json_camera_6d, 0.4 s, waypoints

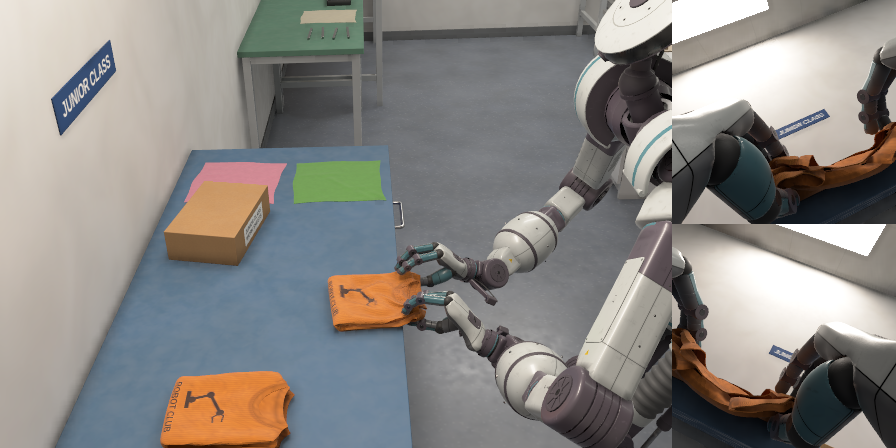R 175 129 1870, -94 34 -9, -25 -81 -54, 23, tips 22 34 153, 30 79 154, 6 75 154. L 180 208 1731, -92 7 38, 24 87 44, 20, tips 21 -36 153, 30 -76 155, 6 -76 155. Base. Camera 1892, -4 -86 -51
{"right": {"position": [0.175, 0.129, 1.870], "rotation": [0.254, 0.482, -0.839, -0.245, -0.807, -0.538], "gripper": 0.023, "thumb": [0.022, 0.034, 0.153], "index": [0.030, 0.079, 0.154], "middle": [0.006, 0.075, 0.154]}, "left": {"position": [0.180, 0.208, 1.731], "rotation": [0.299, -0.495, 0.816, 0.242, 0.866, 0.437], "gripper": 0.020, "thumb": [0.021, -0.036, 0.153], "index": [0.030, -0.076, 0.155], "middle": [0.006, -0.076, 0.155]}, "base": [0.000, 0.000, 0.000]}

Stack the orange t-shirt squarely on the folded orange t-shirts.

{"right": {"position": [0.167, 0.132, 1.872], "rotation": [0.253, 0.475, -0.843, -0.239, -0.814, -0.530], "gripper": 0.011, "thumb": [0.021, 0.040, 0.153], "index": [0.030, 0.073, 0.154], "middle": [0.006, 0.067, 0.154]}, "left": {"position": [0.178, 0.212, 1.734], "rotation": [0.291, -0.497, 0.818, 0.244, 0.865, 0.439], "gripper": 0.007, "thumb": [0.021, -0.042, 0.153], "index": [0.030, -0.067, 0.155], "middle": [0.006, -0.068, 0.155]}, "base": [0.000, 0.000, 0.000]}
